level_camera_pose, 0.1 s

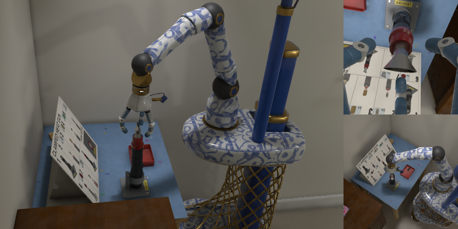R -72 747 1200, -4 100 0, -17 0 -99, 75, tips 0 -46 146, 39 22 146, -39 23 146. Base. Camera 1026, 3 49 87, 100 -7 0
R482687550496600500483500401075t500500500i500500500m500500500 B500500500

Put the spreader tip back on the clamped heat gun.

R482684550496600500483500401075
